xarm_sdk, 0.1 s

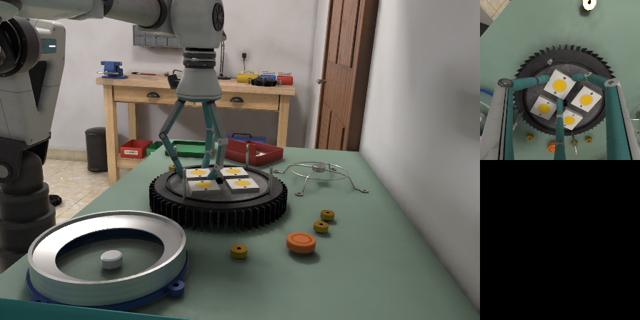R 493 -186 51, 0 1 -100, 94 33 1, 53, tips 0 -31 198, 29 17 199, -30 17 199. Base. Camera 612 -910 294, -5 96 -28, 100 7 4
arm.set_servo_cartesian([492.7, -185.8, 51.0, 179.7, -0.2, 109.5])
arm.set_gripper_position(260)
arm.move_thumb(0.0, -30.9, 198.4)
arm.move_index(29.4, 17.0, 198.8)
arm.move_middle(-30.1, 17.0, 198.6)
base.move(0.0, 0.0, 0.0)

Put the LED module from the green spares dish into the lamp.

arm.set_servo_cartesian([492.8, -185.8, 49.8, 179.8, -0.2, 109.5])
arm.set_gripper_position(294)
arm.move_thumb(0.0, -34.7, 198.7)
arm.move_index(33.2, 18.6, 198.9)
arm.move_middle(-33.7, 18.7, 198.7)
